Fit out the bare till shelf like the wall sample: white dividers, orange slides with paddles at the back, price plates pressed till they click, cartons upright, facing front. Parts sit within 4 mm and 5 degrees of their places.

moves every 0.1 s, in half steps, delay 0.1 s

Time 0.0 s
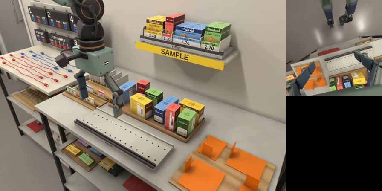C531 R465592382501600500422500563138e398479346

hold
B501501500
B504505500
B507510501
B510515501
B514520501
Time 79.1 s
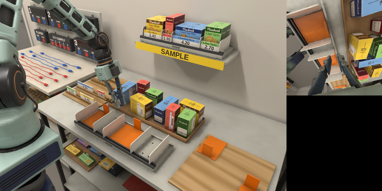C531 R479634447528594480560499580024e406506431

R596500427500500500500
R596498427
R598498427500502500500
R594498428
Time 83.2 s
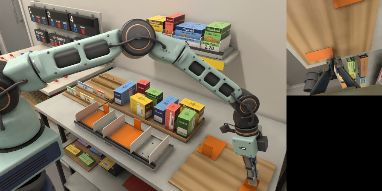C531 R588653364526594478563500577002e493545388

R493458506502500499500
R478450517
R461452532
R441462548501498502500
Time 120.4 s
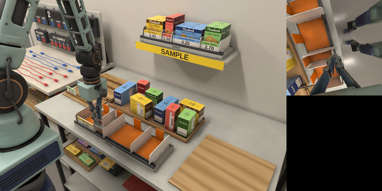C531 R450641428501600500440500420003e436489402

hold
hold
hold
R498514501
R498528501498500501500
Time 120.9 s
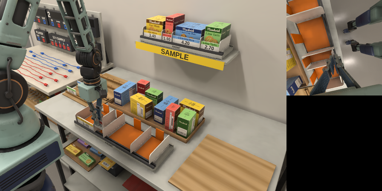C531 R450642428501600500440500420003e437490403

R498536501
R498536501
R499532498
R499526498
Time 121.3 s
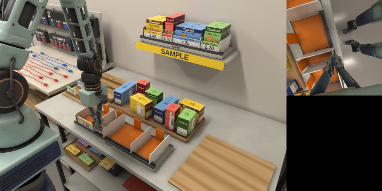C531 R449650428500600498440499420003e440495410

R500522500
R498528501
R498532501
R498536501
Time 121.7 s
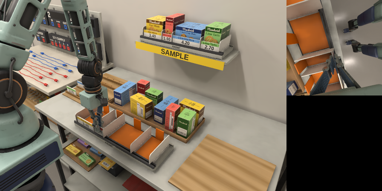C531 R450650428501600499440500420003e440495411

hold
hold
hold
R500524500500500500500
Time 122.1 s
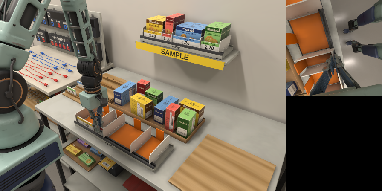C531 R450651428501600499440500420003e440496411

R500514500
R500504500
R500496500
R501494502
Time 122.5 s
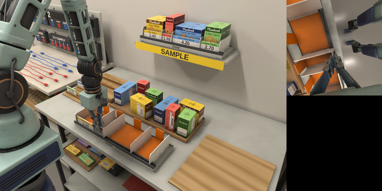C531 R450651428501600499440500420003e440495410

hold
R501498502
hold
hold
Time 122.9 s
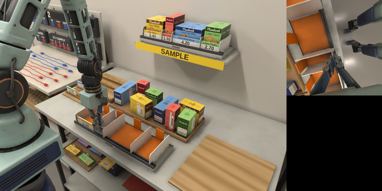C531 R450650428501600499440500420003e440495410

hold
R500510500
R500520500502500499500
R500522500
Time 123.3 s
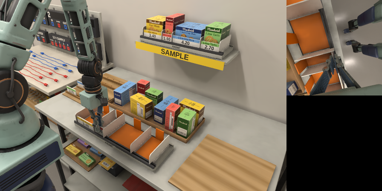C531 R450652428501600499440500420003e440496412

R500516500502500499500
R500512500
R500512500502500499500
hold
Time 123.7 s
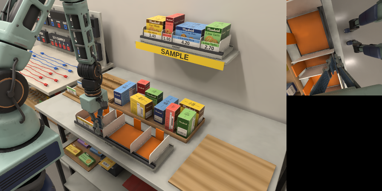C531 R450654428502600500440501420003e441498414

hold
R500504500
R500496500
hold
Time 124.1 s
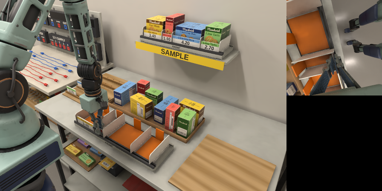C531 R450654428502600500440501420003e440498413

hold
R500500500500500500500
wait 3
R500500500500500500512
hold
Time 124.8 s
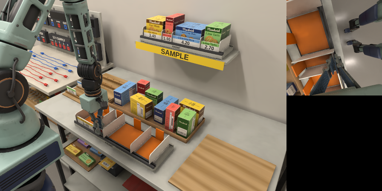C531 R450654428502600500440501420003e441498414

hold
hold
R500498500
R500480500
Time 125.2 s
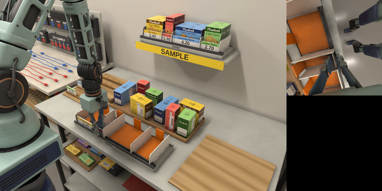C531 R450654428502600500440501420018e440497413

R500456500
R499442502
R498438507
R493446519
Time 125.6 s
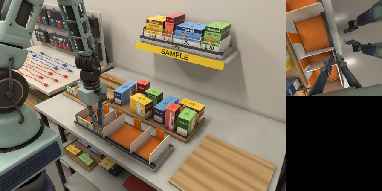C531 R449642429502600500440501420018e436489403

R488456530501500502504
R481470549
R478482562
R471492583
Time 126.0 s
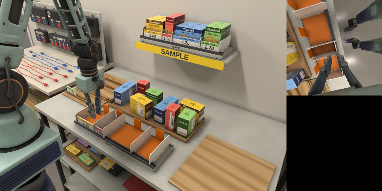C531 R445635439501600501440501420022e431486401

R465500597
R459504607500502500500
R459504611
R459504611
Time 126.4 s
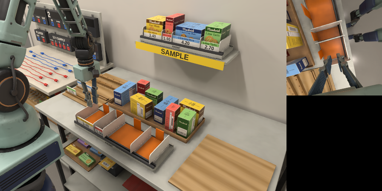C531 R437635461501600500440501420022e428492413

R457504612501500502500
R459504611
R459504613
R457504614
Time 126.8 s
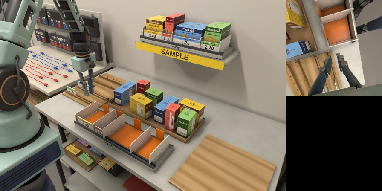C531 R427635486501600499440500420022e424502426

R457504614
R459502613
R459502611
R460504609
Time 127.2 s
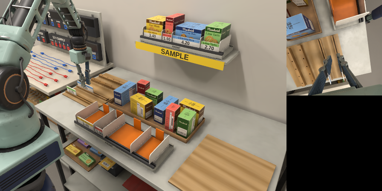C531 R417636511500600499440499420022e419517439

R463504606502500501500
R469508590
R476516569
R486526546
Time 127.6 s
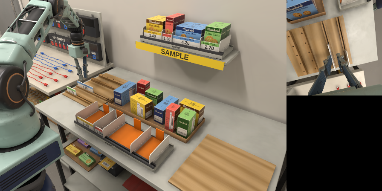C531 R410638529500600499440499420022e414536449

R492536529
R498532515
R500522506
R499510502
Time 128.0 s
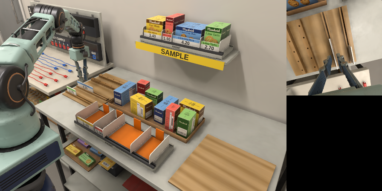C531 R409645533500600500440500420022e413545451

R500506500
R500504500500502500500
hold
hold
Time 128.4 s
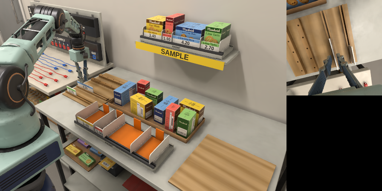C531 R409646533500600500439500421022e413545451

hold
R499514498
R499530496
R499540496
R500540500
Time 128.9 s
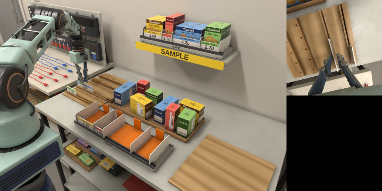C531 R408650533500600500439500421022e413548452

R500532500
R500520500500500500478
hold
hold
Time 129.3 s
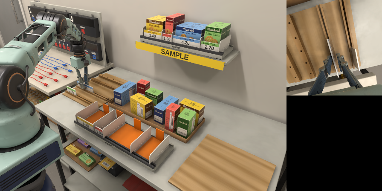C531 R408656533500600499439500421018e413551452

hold
R498500501
hold
R500496500
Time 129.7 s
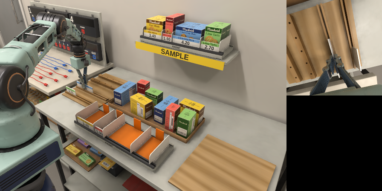C531 R408656533500600500439500421003e413552452

R500476500
R501454498
R506442490
R511440478
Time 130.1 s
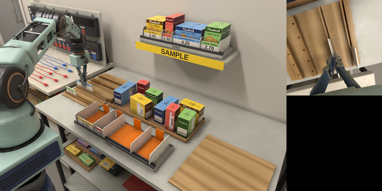C531 R409647532500600500439500421003e413544451

R518448462501500502500
R528460444
R537472425e519410457
R546480410e522414452
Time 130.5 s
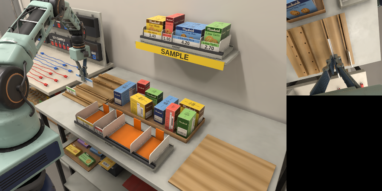C531 R414639523499600501439500421003e418525443

R551484399
R555486391498498501500
R554486389
R552486390498500501500
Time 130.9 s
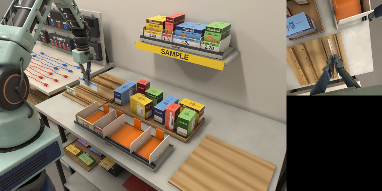C531 R425635501499600502439501420003e425507430

R554486389498500501500
R555486391
R553486392
R553488392498500501500
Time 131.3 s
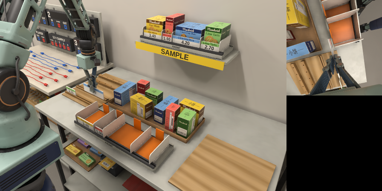C531 R438632477498600502439501420003e431496416

R555486391
R557486391499498502500
R553486394
R553486394500500500500
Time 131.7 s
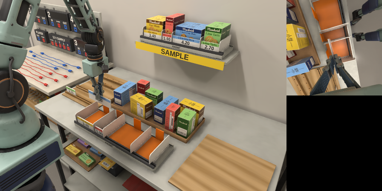C531 R450629453497600502440500420003e436488400

R555486393500500500500
R555486391
R552488396
R546490406
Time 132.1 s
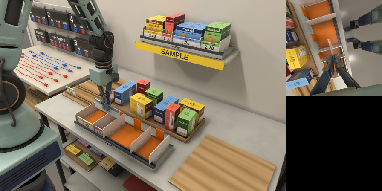C531 R462626429497600503440501420003e437483385

R537502425498500501500
R530518444
R519532465
R510538483500500500500
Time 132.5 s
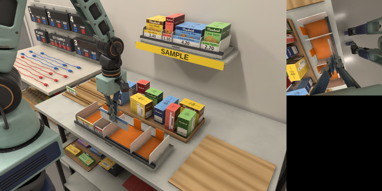C531 R470628414496600503440500420003e442483381

R502532493
R501522498
R500512500
R500506500
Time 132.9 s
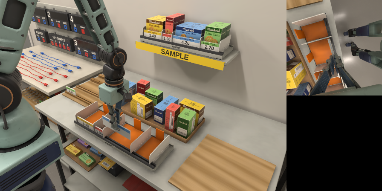C531 R471635412496600503440500420003e446486383

hold
hold
R501500502
R500504500
R499508498
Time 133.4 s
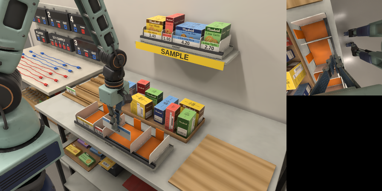C531 R471635413496600503440500420003e447486384

R499510498
R502508499
R502510499
R500512500
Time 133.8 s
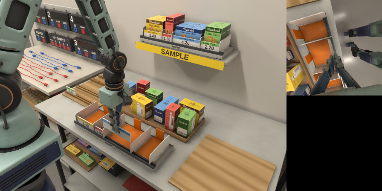C531 R471637412496600503440500420003e449488385

R499510498
R503504497
R505502496499500498500
R501506498499500496500
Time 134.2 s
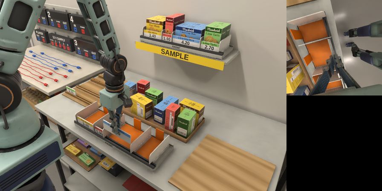C531 R472639412497600503440500420003e450488385

R498508501496500495500
R497508503495500495500
R499508502496500495500
R498508501
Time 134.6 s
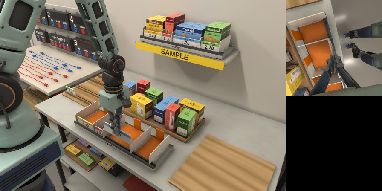C531 R471641412500600500440500420003e448489390

R498506501
R500504500
hold
hold
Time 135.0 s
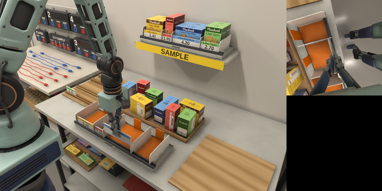C531 R471642412501600500440501420003e449490391

R500514500
R500528500
R500536500
R498536501
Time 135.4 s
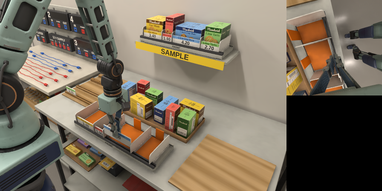C531 R471646412501600500440501420003e452493394

R500532500500500500500
R500526500
R500520500
R500516500
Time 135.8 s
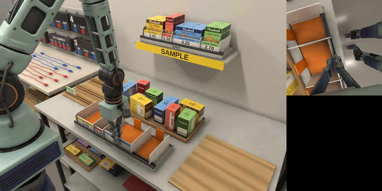C531 R471653412501600500440500420003e456498398

R500514500
R500516500
hold
hold
R500506500
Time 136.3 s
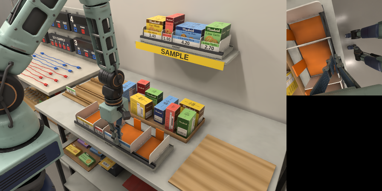C531 R471653412501600500440501420003e457498399

R500498500
R500496500
hold
hold
R500500500
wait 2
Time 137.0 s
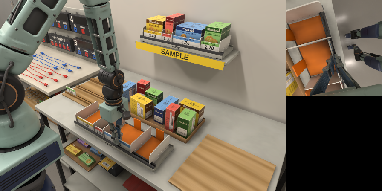C531 R471653412501600500440500420003e457498398

hold
R500500500500500500512
hold
hold
hold
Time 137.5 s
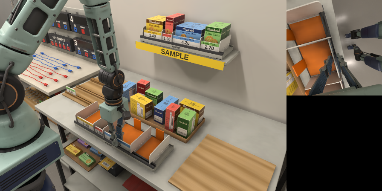C531 R471653412501600500440501420018e457498398

R500490500
R500466500
R497446503
R493442510
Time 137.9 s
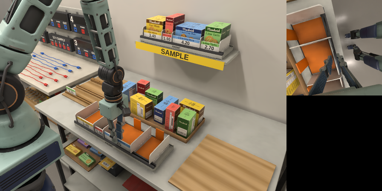C531 R471646412501600500440501420018e452493394

R482450526
R469462544
R454476565498500501504
R441488585
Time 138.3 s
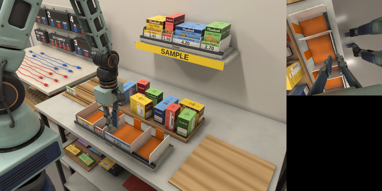C531 R462637424501600499440500420022e442487394

R432496598
R429500601
R429500601
R427500602
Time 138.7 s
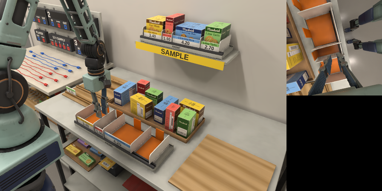C531 R449637443501600499440500420022e433490405

R425500604
R427500603502502501500
R427500603e460528551
R427500603
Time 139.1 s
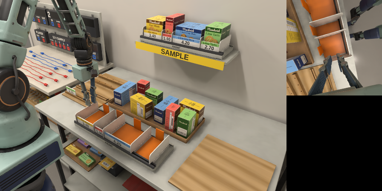C531 R432637466500600499439500421022e424495417

R427500603
R429500603
R427500603
R425500604
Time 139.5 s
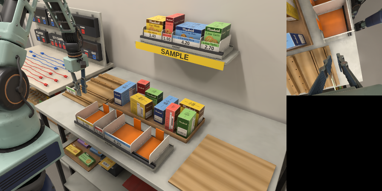C531 R415637489500600499439500420022e416504428

R427500603
R428500605501502502500
R431502600
R443508585
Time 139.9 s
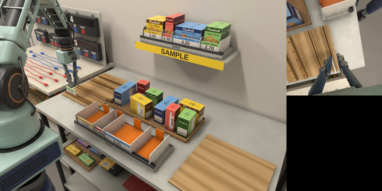C531 R399637511500600498439499421022e408518440

R456516564
R473528543
R484536525
R495530512
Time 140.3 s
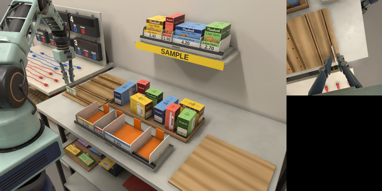C531 R392643521500600499439499421022e404530446

R499518504
R501510502
R500506500
hold
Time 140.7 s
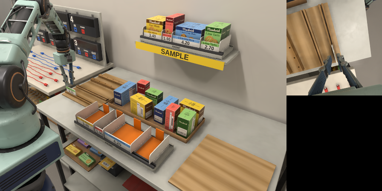C531 R391645522500600499439499421022e404532447

hold
R499516498502500499500
R499532496
R501542496
